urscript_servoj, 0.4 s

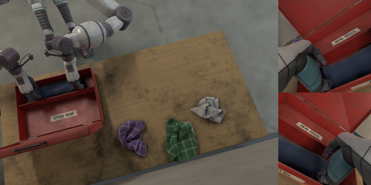R joints 104 45 -64 121 46 -95 68, 729 -124 872, 0 -1 -100, 100 -7 0, 48, tips 21 25 153, 30 93 155, 6 93 154. L joints 93 40 -50 119 40 -98 57, 744 122 871, 1 -1 -100, -100 -2 -1, 48, tips 21 -25 153, 30 -93 154, 6 -93 154. Torso joints 285. Base. Camera 1279 382 2020, -29 6 -96, 31 95 -4
servoj([1.8207, 0.7851, -1.1165, 2.1065, 0.8036, -1.6507, 1.1888]) # right
rq_move(152) # right
set_thumb([0.021, 0.025, 0.153]) # right
set_index([0.030, 0.093, 0.155]) # right
set_middle([0.006, 0.093, 0.154]) # right
servoj([1.6261, 0.6913, -0.8685, 2.0734, 0.7030, -1.7140, 0.9976]) # left
rq_move(152) # left
set_thumb([0.021, -0.025, 0.153]) # left
set_index([0.030, -0.093, 0.154]) # left
set_middle([0.006, -0.093, 0.154]) # left
set_torso([0.285])
set_base([0.000, 0.000, 0.0000])

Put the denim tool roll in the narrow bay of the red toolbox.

servoj([1.8450, 0.7842, -1.1127, 2.1095, 0.8216, -1.6679, 1.1977]) # right
rq_move(144) # right
set_thumb([0.021, 0.022, 0.154]) # right
set_index([0.030, 0.094, 0.155]) # right
servoj([1.6482, 0.6855, -0.8544, 2.0730, 0.7232, -1.7386, 0.9918]) # left
rq_move(144) # left
set_thumb([0.021, -0.023, 0.154]) # left
set_middle([0.006, -0.094, 0.155]) # left
set_base([0.000, 0.000, 0.0001])
